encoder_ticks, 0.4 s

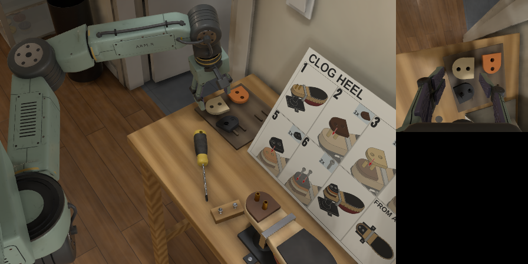R joints -81 105 82 96 -97 -88 -107, 709 288 876, 17 10 -98, 99 0 17, 67. Torso joints 556. Base. Camera 319 -461 1691, 28 60 -75, 91 -42 0
1130,3241,2983,3142,942,1043,825,67,556,0,0,2048

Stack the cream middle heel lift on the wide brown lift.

1217,3214,3040,2995,892,977,896,67,557,0,0,2048
